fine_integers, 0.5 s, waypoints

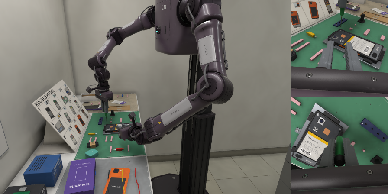R 410 -173 116, 0 0 -100, 46 -89 0, 14. L 354 6 90, 31 -93 -21, -95 -31 0, 20. Base. Camera 504 862 562, -30 -89 -34, -95 32 0
40997,-17270,11565,-30494,-7518,-1,1380,35400,607,9030,16167,-11646,13070,1989,0,0,0

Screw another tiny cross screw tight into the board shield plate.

40606,-17191,11738,-23066,-21329,-91,0,35394,607,9051,16133,-11640,13100,1989,15,26,1
